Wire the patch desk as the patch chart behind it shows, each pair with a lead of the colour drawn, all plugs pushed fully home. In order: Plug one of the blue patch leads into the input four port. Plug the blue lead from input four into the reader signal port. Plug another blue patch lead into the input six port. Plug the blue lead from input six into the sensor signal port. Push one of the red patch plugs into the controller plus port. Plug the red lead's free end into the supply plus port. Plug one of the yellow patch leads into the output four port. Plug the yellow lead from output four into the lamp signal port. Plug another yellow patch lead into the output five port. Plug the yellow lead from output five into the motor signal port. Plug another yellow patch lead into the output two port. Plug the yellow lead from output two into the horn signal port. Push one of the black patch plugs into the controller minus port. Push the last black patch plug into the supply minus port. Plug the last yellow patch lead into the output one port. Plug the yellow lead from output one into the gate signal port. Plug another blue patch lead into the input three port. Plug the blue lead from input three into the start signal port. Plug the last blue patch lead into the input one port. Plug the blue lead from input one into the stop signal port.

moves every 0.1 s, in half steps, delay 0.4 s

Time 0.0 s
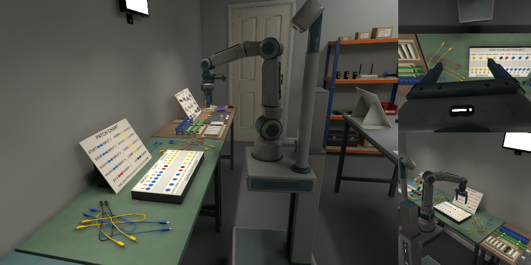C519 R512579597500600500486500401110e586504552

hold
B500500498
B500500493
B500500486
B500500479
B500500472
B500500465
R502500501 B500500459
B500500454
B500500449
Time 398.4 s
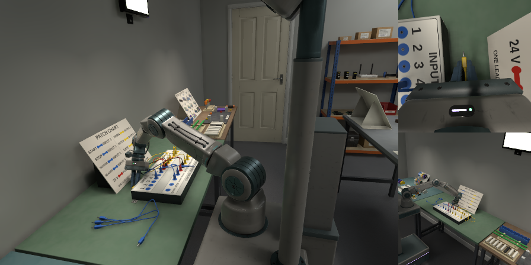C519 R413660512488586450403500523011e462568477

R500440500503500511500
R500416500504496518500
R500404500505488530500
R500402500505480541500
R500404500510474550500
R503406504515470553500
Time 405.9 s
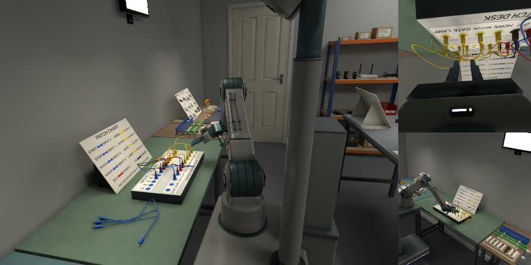C519 R484625573417551521476500403027e532536492

R437502413435516500500
R438506416437516496500
R438506416438514492500
R437506413438514490500
R436504412437516487500
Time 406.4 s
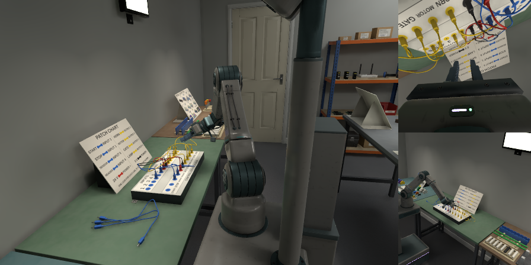C519 R469617552416554506467458416027e524527482

R433506408439518484500
R433506408440516480500
R434504407442516476500
R432504406445516471500
R430506405447516468500
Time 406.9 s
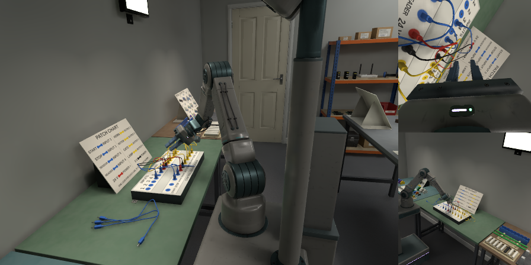C519 R452618529421559485451424458027e514523475

R431506407450516467500
R433504408453518464500
R435504409459518462500
R437504410463516463500
R437510413466516462500
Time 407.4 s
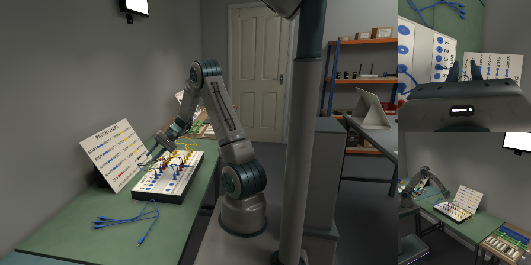C519 R434620503433565464429430507027e502522467

R438518416469516461500
R445542424475512462500
R454566437478510464500
R471578460484506471500
R488578485488504480500
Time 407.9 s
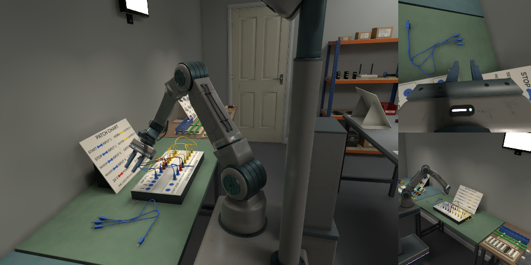C519 R416622479450570448414467539027e489524460

R499560497492502489500
R502538501496502495500
R500516500
hold
hold
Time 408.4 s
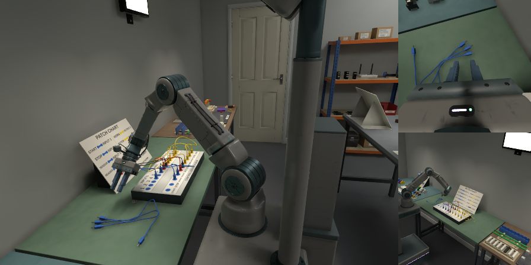C519 R408640468466572439412498547027e474536463

R500484500501500498489
R501468498501504498500
R500464491504522497500
R499470484506542497500
R500476479507552495500
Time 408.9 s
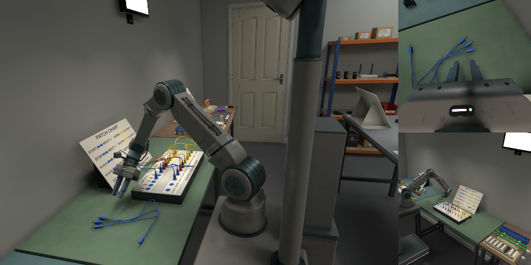C519 R408643468467572439412500548027e474537463

R500482479508554493500
R500488479506556492500
R499490477506556492500
R500490475506556489500
R500490475504556488500
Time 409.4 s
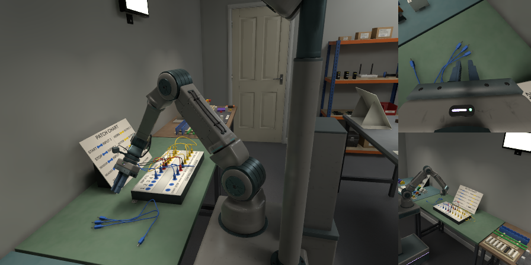C519 R408635464453576455431500572016e482524452

R500494475503556490500
R499494472503552490500
R498494465502540492500
R497492462500526496500
R499494468501512498500
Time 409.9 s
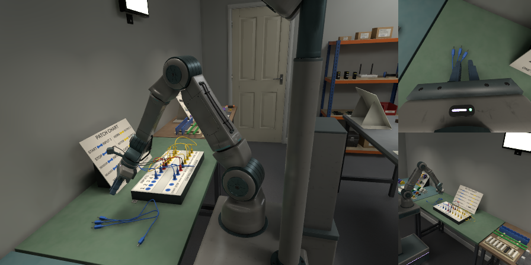C519 R408633458445582487477500597016e489515438

R500494475
R500498487500500500500
R500500496
hold
hold
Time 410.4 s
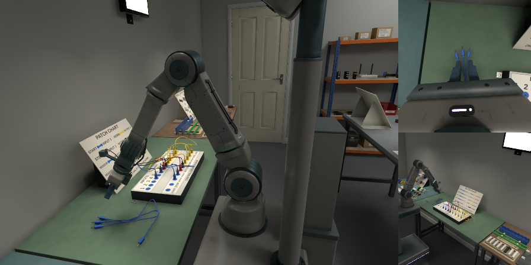C519 R407631449447585502504500600016e491513429

R482504500
R465510502497498501500
R462518500492496507500e471520530
R468520501486494513500
R470518505484494518500
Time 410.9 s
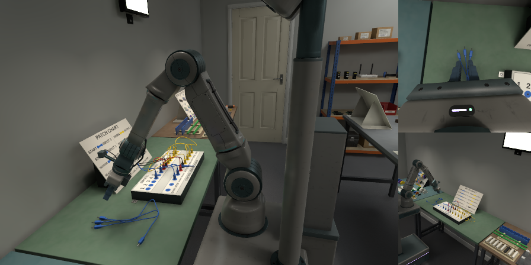C519 R407631448447585502504500600016e490513429

R467518503485494519500
R471524499491496522500
R480534499499500527500e446532474
R486540501507504531500e433540451
R487542502510506528500e428548444
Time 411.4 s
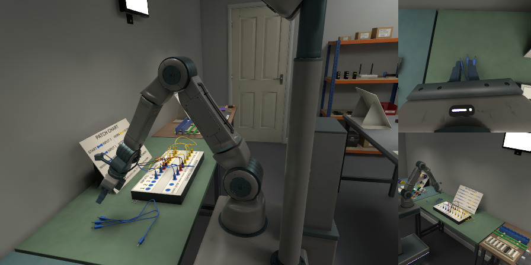C519 R398636448439579491499510599016e482519437

R494548503514506521500e434552449
R498554504518508514500
R500546500512506507500
R500532500
R502516501
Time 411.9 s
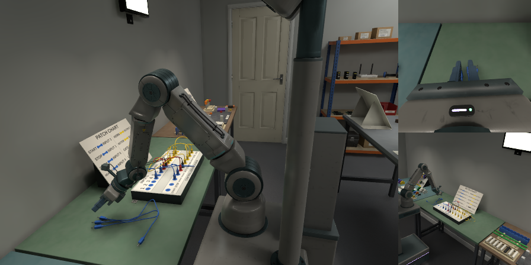C519 R393645449422562494498507600016e465531427

hold
hold
R500500500
hold
R500504500500504500500
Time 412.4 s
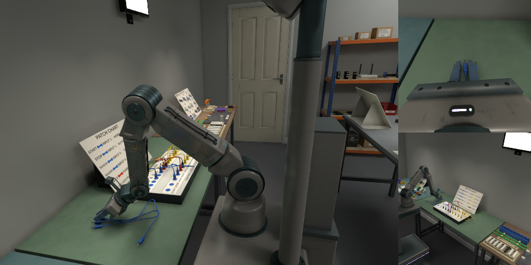C519 R393654449419559501501500600016e459538423

R500508500500510500500
R500512500
R500512500
R499512502
R499512502
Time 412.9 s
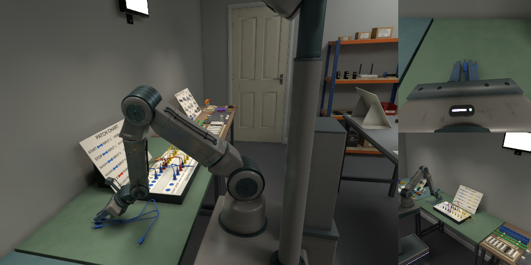C519 R393655449419559503504500600016e458538422

R500512500
R502510501
R502512501
R500512500
R500500500
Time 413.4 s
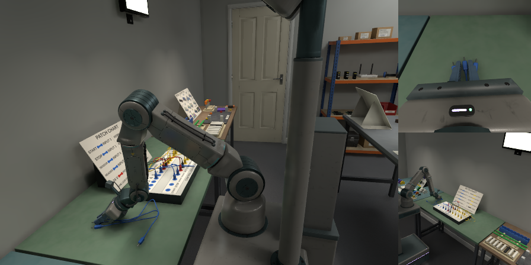C519 R392658449419559504505500600016e456541421

hold
hold
hold
hold
hold
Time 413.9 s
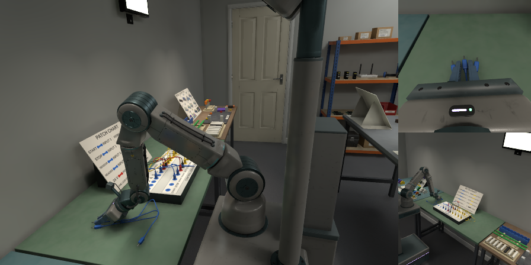C519 R393659449419559504505500600016e455542421

R500500500500500500484
hold
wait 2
R500482500501502503500
R500458500497504505500
R500430500481514510500
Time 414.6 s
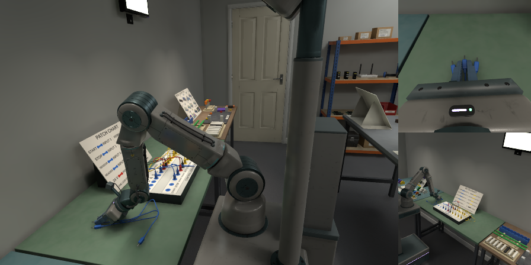C519 R393659449419559504505500600011e455542421

R501412503467526512500
R503416506454534510500
R507426508448538509500
R512438515445540505500
R517444520446542503500
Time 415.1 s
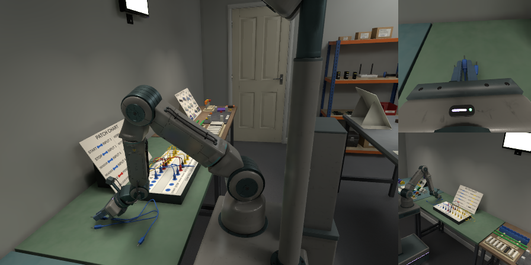C519 R393649449417555505513510599011e464532423

R525450529446544503500
R532458537447544502500
R536470544450544501500
R538480547451544499500e543478513
R540488548451546499500e537482506
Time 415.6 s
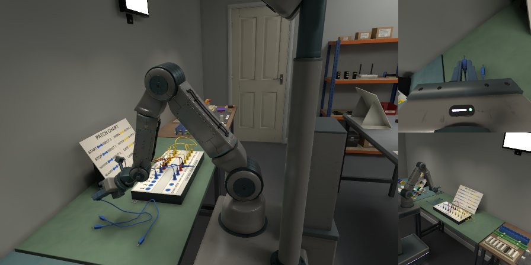C519 R396631453416554511544554572011e481519430

R541492551451548499500e534486504
R541494551451550499500e533488511
R539494550451548499500e534488520
R541494551453548500500e538488527
R543496552453550500500e540492532
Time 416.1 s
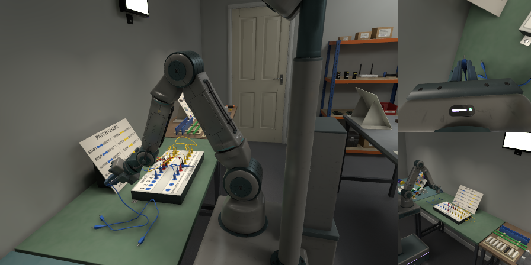C519 R406624465423561518563576516011e493513434

R542496549452552502500e542494536
R542496549453550503500e543496538
R540496548457548504500e544498541
R537496546459548505500
R536496544459546505500
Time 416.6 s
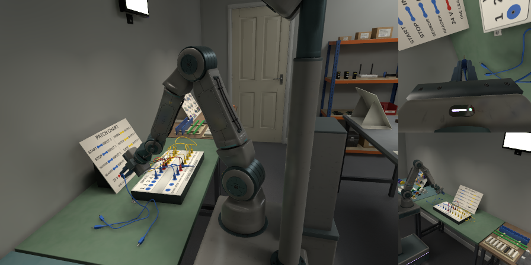C519 R417623479432570522556569454011e503510441

R535498541461544506500
R536502544460544508500
R537504546457546509500
R541514551455546508500
R544534550458542507500
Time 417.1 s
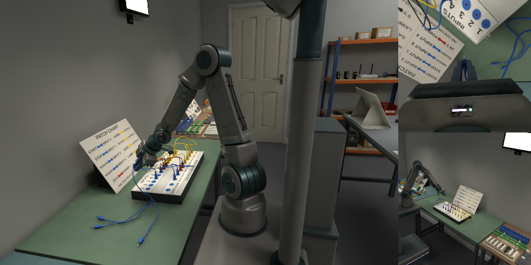C519 R428622491439576522523543413011e516511454

R535550541466532505500
R519560524481518501500
R508558511493506501500
R500546500
R501532498
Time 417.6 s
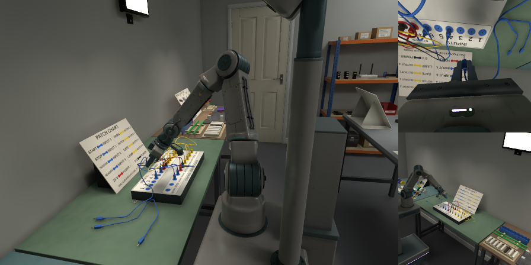C519 R438627503442580516482506402011e532520474

R500520500
R500510500
R502504501
R501500498498500499500
hold
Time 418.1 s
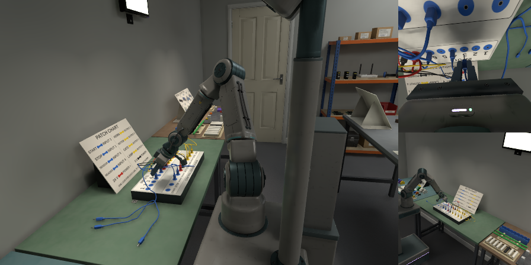C519 R440639505442580513478500403011e526524479

hold
hold
hold
hold
hold
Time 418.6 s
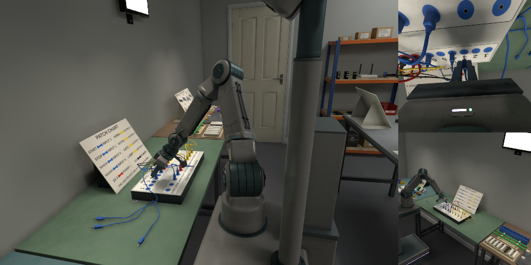C519 R440640505442581513478500403011e526525479

hold
hold
hold
hold
hold
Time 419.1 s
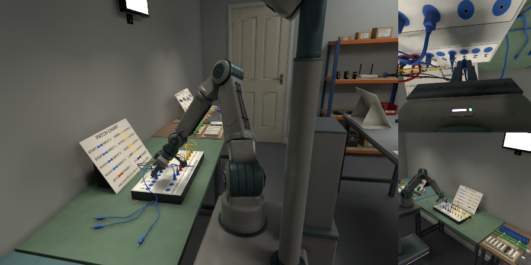C519 R440640505442581513478500403011e526525479

hold
hold
hold
hold
R500502500
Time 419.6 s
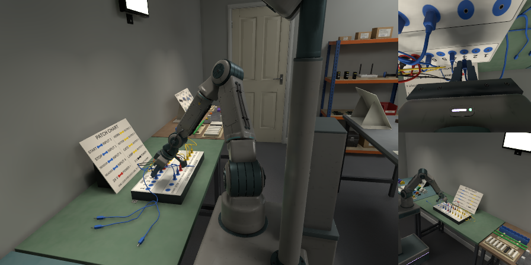C519 R440640505442580513478500403011e526525479

R500504500
R500508500
R500510500
R501512498
R500512500
R500510500
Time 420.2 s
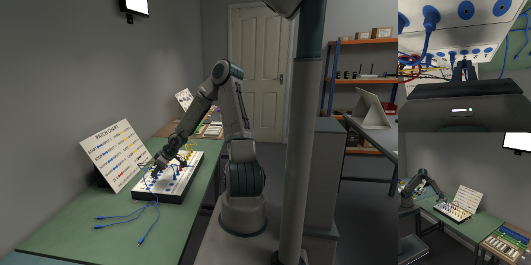C519 R440641505442580513478500403011e525525480

R500510500
R500512500
R500514500
R500514500
R500516500
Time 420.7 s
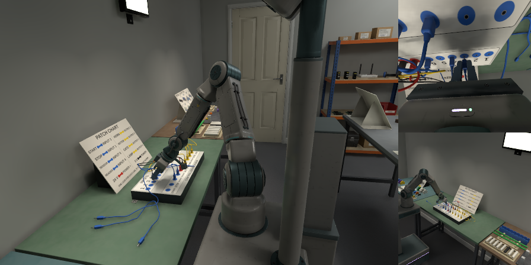C519 R440643505442580513478500403011e523526481

R500520500
R500520500
R500520500
R497502501500500500500
R499502502499500497500
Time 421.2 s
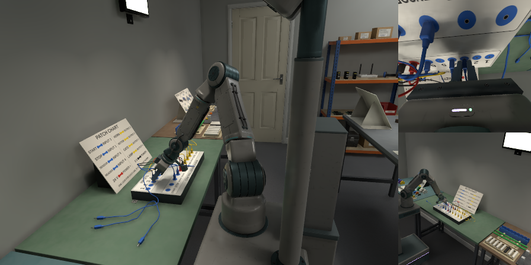C519 R440646505441580513478500403011e521527482

hold
hold
hold
hold
R500500500
